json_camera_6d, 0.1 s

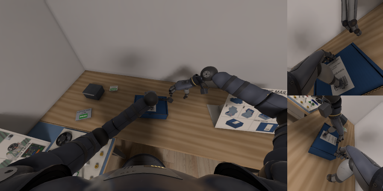R 230 5 643, 5 62 78, -96 -19 21, 70, tips 15 4 124, 21 89 125, 4 89 125, -13 90 122, -28 92 108. L 61 46 692, 1 58 82, -8 81 -57, 88, tips 15 6 125, 21 -94 126, 4 -101 125, -13 -99 122, -27 -97 106. Base. Head -1 52. Camera 664, 0 -61 -79
{"right": {"position": [0.230, 0.005, 0.643], "rotation": [-0.281, 0.759, -0.587, -0.958, -0.188, 0.215], "gripper": 0.070, "thumb": [0.015, 0.004, 0.124], "index": [0.021, 0.089, 0.125], "middle": [0.004, 0.089, 0.125], "ring": [-0.013, 0.090, 0.122], "little": [-0.028, 0.092, 0.108]}, "left": {"position": [0.061, 0.046, 0.692], "rotation": [0.997, 0.063, -0.053, -0.082, 0.815, -0.574], "gripper": 0.088, "thumb": [0.015, 0.006, 0.125], "index": [0.021, -0.094, 0.126], "middle": [0.004, -0.101, 0.125], "ring": [-0.013, -0.099, 0.122], "little": [-0.027, -0.097, 0.106]}, "base": [0.000, 0.000, 0.000], "head": [-0.010, 0.911]}

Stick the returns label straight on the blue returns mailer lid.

{"right": {"position": [0.231, 0.004, 0.644], "rotation": [-0.281, 0.758, -0.588, -0.958, -0.188, 0.215], "gripper": 0.070, "thumb": [0.015, 0.004, 0.124], "index": [0.021, 0.089, 0.125], "middle": [0.004, 0.090, 0.125], "ring": [-0.013, 0.090, 0.122], "little": [-0.028, 0.091, 0.109]}, "left": {"position": [0.059, 0.053, 0.697], "rotation": [0.997, 0.064, -0.051, -0.081, 0.805, -0.588], "gripper": 0.069, "thumb": [0.015, -0.008, 0.127], "index": [0.021, -0.091, 0.127], "middle": [0.004, -0.094, 0.126], "ring": [-0.013, -0.099, 0.121], "little": [-0.027, -0.098, 0.106]}, "base": [0.000, 0.000, 0.000], "head": [-0.009, 0.911]}
